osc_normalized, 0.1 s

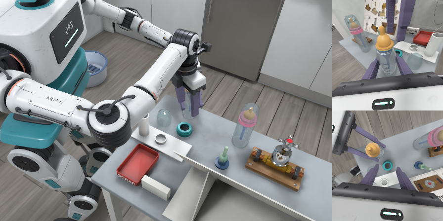R 512 -15 126, 11 9 -99, 65 -76 0, 65. L 525 54 62, 33 -84 -44, -93 -37 0, 57. Base. Camera 513 -672 773, -8 69 -72, 99 14 2

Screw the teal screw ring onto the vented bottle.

[-0.003, -0.013, -0.133, -0.044, 0.056, 0.035, -0.02, 0.000, 0.000, 0.000, 0.000, 0.000, 0.000, 0.18, 0.000, 0.000, 0.000]
